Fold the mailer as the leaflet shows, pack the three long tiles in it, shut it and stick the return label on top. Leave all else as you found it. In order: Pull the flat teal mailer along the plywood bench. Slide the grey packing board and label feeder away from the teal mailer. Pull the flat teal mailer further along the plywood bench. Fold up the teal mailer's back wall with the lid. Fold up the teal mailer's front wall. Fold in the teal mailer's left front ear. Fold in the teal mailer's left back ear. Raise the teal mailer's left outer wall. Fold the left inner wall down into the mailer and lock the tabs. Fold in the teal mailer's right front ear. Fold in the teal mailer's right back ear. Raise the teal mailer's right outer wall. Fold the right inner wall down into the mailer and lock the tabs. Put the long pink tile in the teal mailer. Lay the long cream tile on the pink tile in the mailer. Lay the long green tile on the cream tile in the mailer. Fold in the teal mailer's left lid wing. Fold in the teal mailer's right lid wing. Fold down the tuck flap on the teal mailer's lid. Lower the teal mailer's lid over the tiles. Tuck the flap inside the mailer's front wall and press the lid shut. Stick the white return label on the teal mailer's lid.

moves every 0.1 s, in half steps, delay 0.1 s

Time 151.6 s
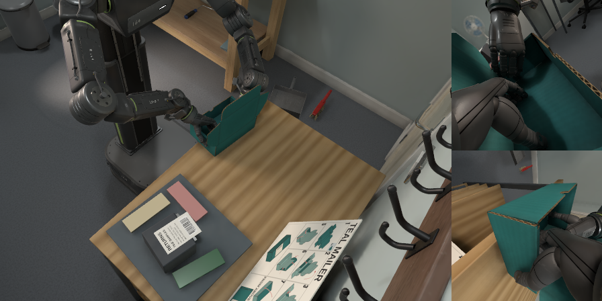C556 R498753430536565433573526563020t513523604i517557605m503552604r490552602l477554592e421676402 L519758453500600500560500580071t513501605i517418605m503417604r489416602l476416588e521707541

Rt500514496i500489497m500497499r500498500
R500500500504498493500t500515496i500488497m500496499
R497500497508498486500t500516496i500487497l500499500
R493500496512498478500t500518495m501495499r500499500
R491500495513498477500t500520494i499486496m501495499r500498500l499498500
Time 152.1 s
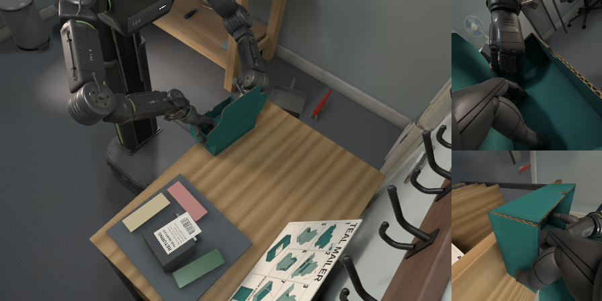C556 R498753430539564434573521564018t513523604i518556605m503551604r490550602l477552592e417678402 L519758453500600500560500580071t513501605i517418605m503417604r489416602l476416588e521707541

R493500496511498483500t500520493i499485495m501493498l499498500
Rt501520493i499484495m500491497r500498500l500498500
hold
Rt502521492i500483494m500489495
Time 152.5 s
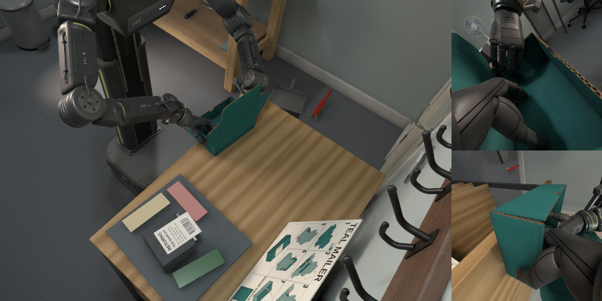C556 R497753429546564438574511566016t512526603i517556605m503552606r490548602l477550592e412680402 L519758453500600500560500580071t513501605i517418605m503417604r489416602l476416588e521707541

hold
Rt503524490i500481493m501488494r500498500l500498500
Rt503525490i499480493
Rt503526489m501487494
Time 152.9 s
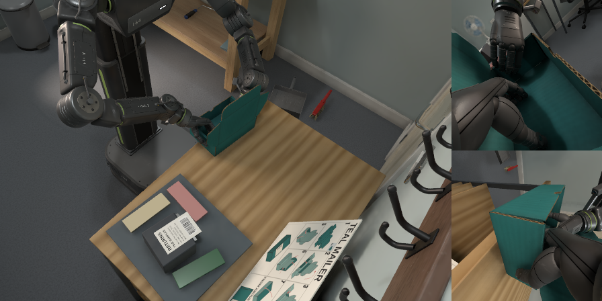C556 R497752429546564438574511566015t513526604i518555605m503552605r490547603l477549592e412680402 L519758453500600500560500580071t513501605i517418605m503416604r489416602l476416588e521707541

Rt503527488i499479492
Rt503528487r500496498
hold
Rt503530486i497479491m501487493
